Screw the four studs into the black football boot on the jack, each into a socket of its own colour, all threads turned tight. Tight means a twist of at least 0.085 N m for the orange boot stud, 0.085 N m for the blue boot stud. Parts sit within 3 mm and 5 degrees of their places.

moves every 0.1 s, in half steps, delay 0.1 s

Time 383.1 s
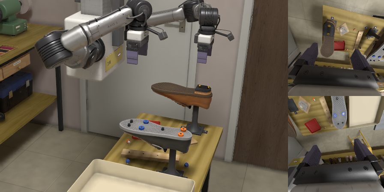C525 R499639637500600500468500405094e429622605 L569659701500600500468500405094e565627782

hold
B499500496
B496500484
B493500468
B489500453
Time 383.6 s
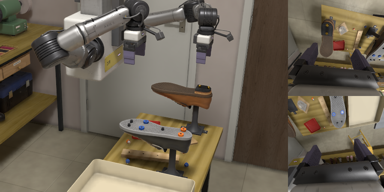C525 R492639635500600500463500407094e421622607 L566659696500600500463500407094e565627777

B486499442
B484498435
B483498431
B484498431
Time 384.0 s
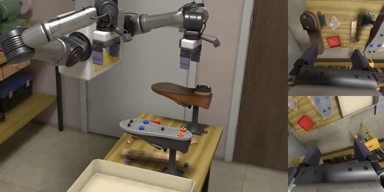C525 R462639631500600500446500416094e387622617 L546659677500600500446500416094e562627756

B485496435
B487496443
B490497454
B494497468
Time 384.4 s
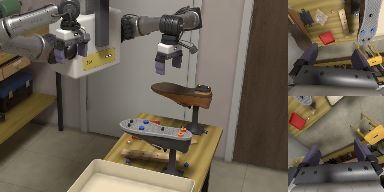C525 R434639632500600500432500426094e359622631 L525659662500600500432500426094e554627737

B497498483
hold
hold
hold
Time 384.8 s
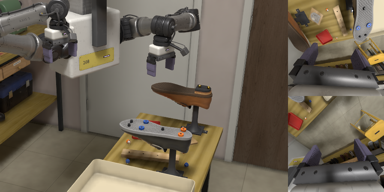C525 R430639632500600500430500428094e354622633 L522659659500600500430500428094e553627734

hold
hold
hold
hold
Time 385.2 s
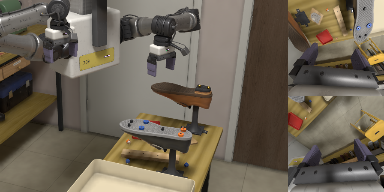C525 R430639632500600500430500428094e354622633 L522659659500600500430500428094e553627734

hold
Le495478505
Le489454511
Le482444511
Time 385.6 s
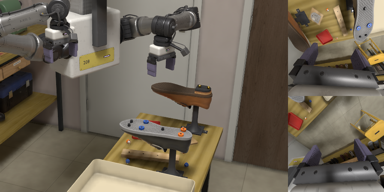C525 R430639632500600500430500428094e354622633 L522659659500600500430500428094e552622735

Le480448512
Le480452510
hold
hold
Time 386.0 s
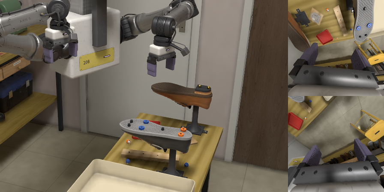C525 R430639632500600500430500428094e354622633 L522659659500600500430500428094e548613737

hold
hold
R515504500501490498460 L506512500500510500460
R535510499505480495460e523500486 L513530501501522498460
R564518497508462490460 L523554502501540496460
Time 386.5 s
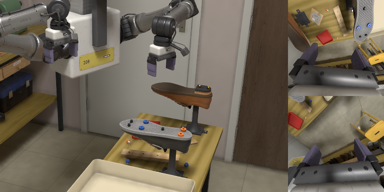C525 R432639632501600501434501425094e356622632 L523661659500600500427500432094e549615737

R588524497510448485500 L532574502501558496500e523540500
R601526498511440480500 L536588503503566495500e525550500
R605528497510436477460 L538590504505568495460e523552500
R609530496508436475460 L538592504505570495460e523556500
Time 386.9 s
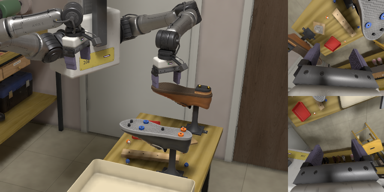C525 R451644631510599511468514406071e369619627 L530678660504600501405504469074e555625736

R609528497505436474461 L538592504505570495460e518552497
R609528497502436470500 L538592502505570495463
R609528496502438468500 L538592502507570494500
R609528496499440467500 L538590504507570496500
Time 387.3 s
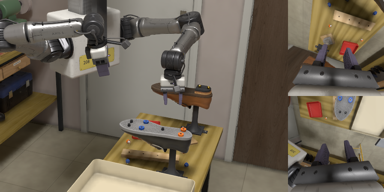C525 R475651631521595523519519404035e386619622 L538698661509600502403508522038e558637736

R609528496499440465500e582520482 L538590504509570495500
R607528498496440464500 L538592504509570495500
R607528496493442460500 L536592503509570495500e500546492
R607528496493444458500 L536592503511570495500
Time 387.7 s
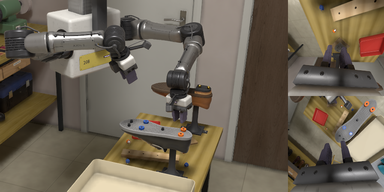C525 R498657630532588534563507422028e404625618 L546718661513599503428507569024e559649735

R605526497491448459500 L534588503511568495500
R592522496492454463500 L530578502510560497500
R576518496492464469500e563534502 L523564502508548498500
R553514498494476477500e545516505 L515544500506534498500
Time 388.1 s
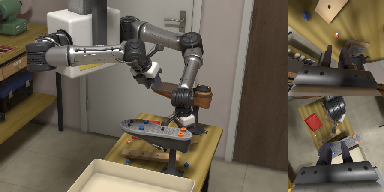C525 R519662629542580544585483451028e421635617 L553736662517598504467502594024e558660734

R531508500496486486500e526510503 L508526500503520497500
R514504498498494492500 L502512501501510498500
hold
hold
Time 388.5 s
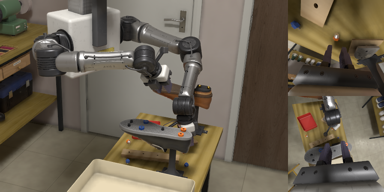C525 R525664629545577546587473459028e424636618 L555742662519598504481500598024e558661734

hold
hold
hold
Le496486493
Le489468482
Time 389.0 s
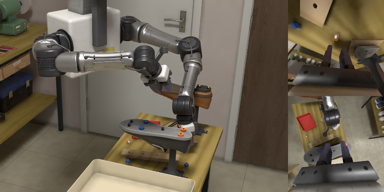C525 R525664629545577546587473459028e424636618 L555742662519598504481500598024e558660733

L499500498e486460479
Re500506500 Le482460478
L499500502501500502500e479458477
Le477456477
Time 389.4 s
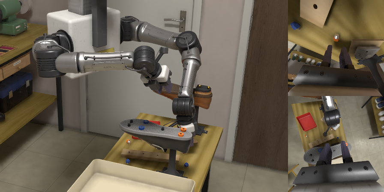C525 R525664629545577546587473459028e424637618 L555741662519598503481500598024e554651728

L502500499
Le492488494
hold
hold
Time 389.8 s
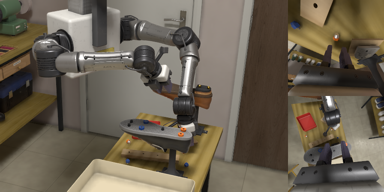C525 R525664629545577545587473459028e424637618 L555741662518598503481500598024e552648726

L500502500501500502490
L501506498498496509500e514522515
L504514499495492518500e528544526
Re500500500 L506524500494492524500e529558531
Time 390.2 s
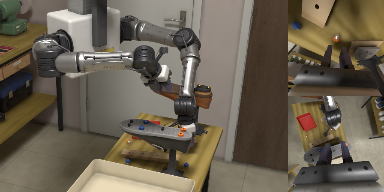C525 R525664629545577545587473459028e424637618 L555743662512599502478500597023e555652729

L506532498496492524500e520562528
L504536499497494513500
L500536500
L498522499
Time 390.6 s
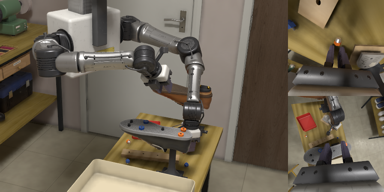C525 R525664629545577545587473459028e424637617 L556750662501600501474500596014e557663732

hold
hold
L500498500500500500486
L500500500
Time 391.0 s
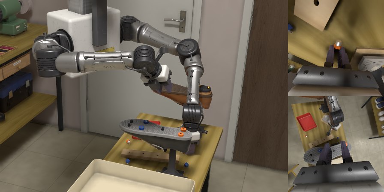C525 R525664629545577545587473459028e424637617 L556751662501600500474500597014e556663732

hold
hold
hold
hold
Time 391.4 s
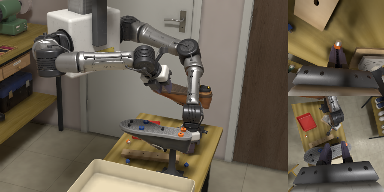C525 R525664629545577545587473459028e424637617 L556751662501600500474500597003e556664732

hold
hold
R501502502496496499500 L500488500497500505500
R503504503493492496500 L498472499495498512500
R506508509487488491500 L495450495491496519500
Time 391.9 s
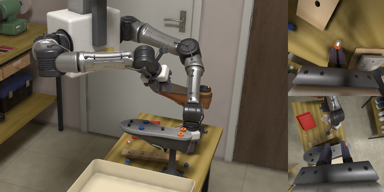C525 R526664629545578545588471463028e424637618 L556748661497600498473501596003e558663734

R508512512482484488500 L489434489488494526500
R508514512480480487500 L485424481487494530500e519480526
R508514512480480487500e498500501 L479420477486494533500e518482520
R508514512480480487500 L476418473486494533500e513490517
